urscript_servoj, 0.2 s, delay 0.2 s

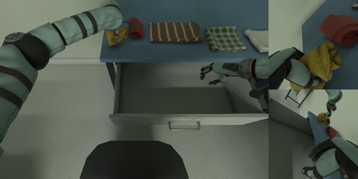R joints -38 126 19 122 -23 11 110, 418 -291 877, 5 7 -100, 64 76 9, 24, tips 13 21 105, 17 57 105, 3 58 105. L joints 86 29 -71 58 69 -80 93, 701 97 845, 0 0 -100, -97 -26 0, 15, tips 12 -24 105, 18 -51 106, 3 -52 106. Torso joints 194. Base. Head 0 52. Camera 162 -1 1293, 46 0 -89, 0 -100 0
servoj([-0.6557, 2.2024, 0.3362, 2.1236, -0.4092, 0.1943, 1.9169]) # right
rq_move(178) # right
set_thumb([0.013, 0.021, 0.105]) # right
set_index([0.017, 0.057, 0.105]) # right
set_middle([0.003, 0.058, 0.105]) # right
servoj([1.5004, 0.4996, -1.2394, 1.0125, 1.2021, -1.3951, 1.6237]) # left
rq_move(208) # left
set_thumb([0.012, -0.024, 0.105]) # left
set_index([0.018, -0.051, 0.106]) # left
set_middle([0.003, -0.052, 0.106]) # left
set_torso([0.194])
set_base([0.000, 0.000, 0.0000])
set_head([0.0006, 0.9074])

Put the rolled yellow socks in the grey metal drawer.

servoj([-0.6524, 2.2022, 0.3336, 2.1243, -0.4098, 0.1944, 1.9179]) # right
servoj([1.5530, 0.5425, -1.2396, 1.0764, 1.2781, -1.4678, 1.6522]) # left
rq_move(255) # left
set_thumb([0.012, -0.028, 0.104]) # left
set_index([0.018, -0.047, 0.105]) # left
set_middle([0.003, -0.050, 0.105]) # left
set_base([0.000, 0.000, -0.0001])
